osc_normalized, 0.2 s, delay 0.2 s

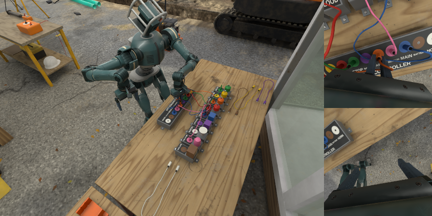R 399 -442 235, 0 0 -100, 0 -100 0, 110. L 496 -100 82, 14 -1 -99, -23 -97 -2, 14. Base. Camera 1105 -741 988, -53 41 -74, 65 76 -4

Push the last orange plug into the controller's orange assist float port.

[0.000, 0.000, 0.000, 0.000, 0.000, 0.000, -1.00, -0.002, -0.002, -0.024, 0.000, 0.000, 0.000, 1.00, 0.000, 0.000, 0.000]
